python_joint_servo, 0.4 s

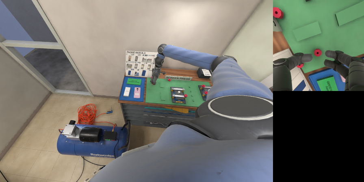R joints 49 62 -60 87 -82 -17 -13, 700 -577 71, -1 1 -100, -53 85 1, 34, tips 0 -29 159, 15 28 160, -15 27 160. Torso joints 929. Base. Head -28 52. Camera 124 -45 878, 54 -28 -79, -47 -88 0
arm.servo_j([0.863, 1.087, -1.049, 1.515, -1.431, -0.296, -0.230])
arm.gripper.move(0.034)
arm.move_thumb(0.000, -0.029, 0.159)
arm.move_index(0.015, 0.028, 0.160)
arm.move_middle(-0.015, 0.027, 0.160)
torso.move(0.929)
base.move(0.000, 0.000, 0.000)
head.move(-0.488, 0.907)

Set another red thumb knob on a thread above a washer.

arm.servo_j([0.910, 1.084, -1.149, 1.499, -1.369, -0.278, -0.345])
arm.move_thumb(0.000, -0.028, 0.159)
arm.move_index(0.015, 0.027, 0.161)
head.move(-0.487, 0.907)
